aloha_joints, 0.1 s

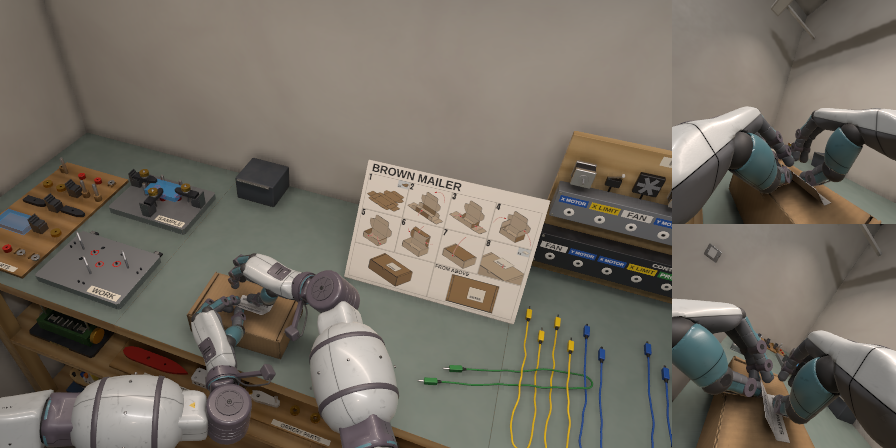R joints 77 22 -45 64 104 -49 -61, 918 5 94, 22 52 -83, 33 76 56, 26, tips 23 37 152, 30 83 154, 6 83 155. L joints 81 19 -86 87 -31 -99 146, 868 17 92, 92 1 -38, -22 -80 -55, 0, tips 18 -44 153, 32 -63 154, 5 -61 153. Torso joints 474. Base. Camera 201 -334 1009, 72 14 -68, 22 -97 3
[1.406, 0.329, -1.503, 1.526, -0.548, -1.731, 2.545, 0.00, 0.018, -0.044, 0.153, 0.032, -0.063, 0.154, 0.005, -0.061, 0.153, 1.349, 0.389, -0.788, 1.117, 1.817, -0.847, -1.071, 0.22, 0.023, 0.037, 0.152, 0.030, 0.083, 0.154, 0.006, 0.083, 0.155, 0.474, 0.000, 0.000, 0.000]

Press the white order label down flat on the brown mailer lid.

[1.388, 0.351, -1.479, 1.572, -0.572, -1.742, 2.521, 0.10, 0.021, -0.039, 0.152, 0.031, -0.075, 0.154, 0.005, -0.074, 0.154, 1.346, 0.386, -0.787, 1.109, 1.818, -0.847, -1.084, 0.38, 0.020, 0.018, 0.154, 0.030, 0.083, 0.155, 0.006, 0.084, 0.155, 0.473, 0.000, 0.000, 0.000]
